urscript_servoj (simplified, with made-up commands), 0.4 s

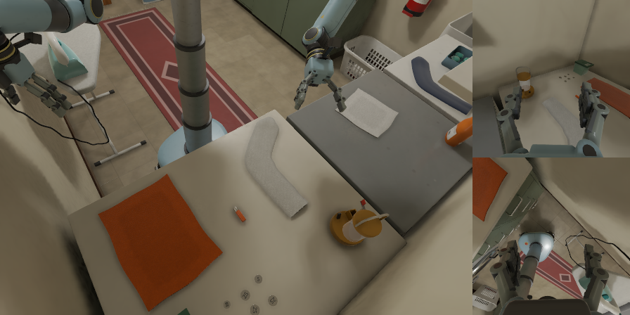R joints 25 0 95 0 -117 0, 515 -239 1099, 2 0 -100, 0 -100 0, 104. L joints -52 58 117 -81 -40 -44, 375 462 1133, 98 12 -17, 13 -99 5, 96. Torso joints 702. Camera 872 282 1602, -53 -2 -85, -17 98 8
right: servoj([0.4360, -0.0035, 1.6498, 0.0020, -2.0452, 0.0027])
right: rq_move(0)
left: servoj([-0.9036, 1.0143, 2.0365, -1.4206, -0.6974, -0.7620])
left: rq_move(21)
set_torso([0.702])

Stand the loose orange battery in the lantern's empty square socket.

right: servoj([0.3449, -0.0175, 1.7383, 0.0405, -1.9707, 0.0402])
left: servoj([-0.7136, 0.7973, 2.0452, -1.2019, -0.8498, -0.6434])
left: rq_move(55)
